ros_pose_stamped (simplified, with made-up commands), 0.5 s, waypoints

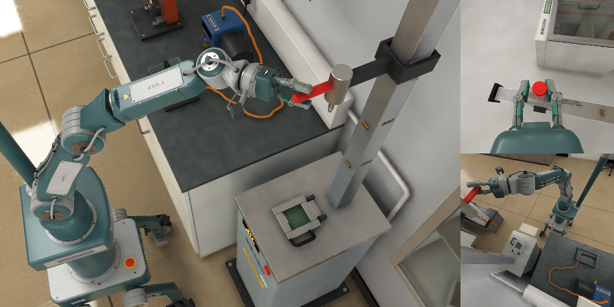R 640 -236 730, 66 -73 17, 2 -21 -98, 26. Base. Camera 334 -702 1439, 16 48 -86, 95 -32 0
pose: {position: {x: 0.6399, y: -0.2356, z: 0.7295}, orientation: {x: -0.269, y: 0.586, z: -0.730, w: 0.228}}
gripper: {position: 0.0257}
base: {forward: 0.0000, left: 0.0000, turn_left: 0.000}

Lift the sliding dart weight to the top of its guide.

pose: {position: {x: 0.6273, y: -0.2224, z: 0.7177}, orientation: {x: -0.269, y: 0.586, z: -0.730, w: 0.227}}
gripper: {position: 0.0537}
base: {forward: 0.0000, left: 0.0001, turn_left: 0.000}
